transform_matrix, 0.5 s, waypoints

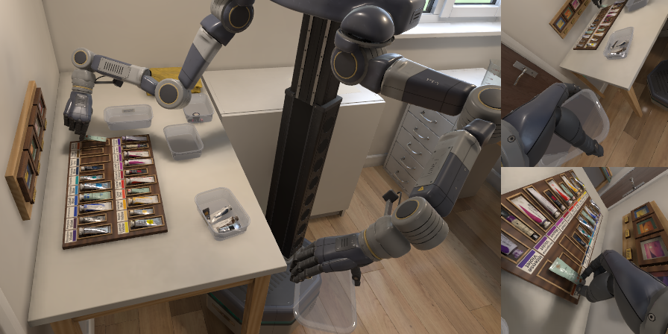R 478 -472 57, 19 -18 -97, 58 82 -4, 2, tips 16 35 125, 16 59 125, 7 45 63, -10 43 56, -22 42 51. L 424 418 153, 0 0 -100, -50 87 0, 96, tips 16 17 121, 21 -113 120, 4 -108 124, -12 -110 120, -28 -105 101. Base. Camera 919 578 804, -61 -48 -63, -67 74 9
right matrix: -0.796 0.576 0.186 0.478 0.548 0.816 -0.183 -0.472 -0.257 -0.043 -0.965 0.057; gripper: 0.002; thumb: 0.016 0.035 0.125; index: 0.016 0.059 0.125; middle: 0.007 0.045 0.063; ring: -0.010 0.043 0.056; little: -0.022 0.042 0.051
left matrix: -0.867 -0.497 0.001 0.424 -0.497 0.867 0.001 0.418 -0.001 0.000 -1.000 0.153; gripper: 0.096; thumb: 0.016 0.017 0.121; index: 0.021 -0.113 0.120; middle: 0.004 -0.108 0.124; ring: -0.012 -0.110 0.120; little: -0.028 -0.105 0.101
base: 0.000 0.000 0.000

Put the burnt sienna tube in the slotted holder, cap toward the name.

right matrix: -0.816 0.531 0.228 0.474 0.492 0.846 -0.208 -0.475 -0.303 -0.057 -0.951 0.036; gripper: 0.000; thumb: 0.017 0.042 0.123; index: 0.017 0.052 0.123; little: -0.022 0.042 0.052
left thumb: 0.011 -0.015 0.124; index: 0.021 -0.081 0.127; middle: 0.004 -0.096 0.125; ring: -0.011 -0.096 0.124; little: -0.028 -0.103 0.102
